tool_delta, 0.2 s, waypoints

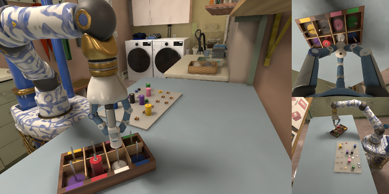R -91 233 337, 0 100 2, 96 0 -29, 23, tips 0 -19 146, 17 10 146, -17 10 147. Base. Camera 365, -2 39 92, 100 5 0

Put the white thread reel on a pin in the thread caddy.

R500501515501500499485t500511495i488494494m514490492 B500500500
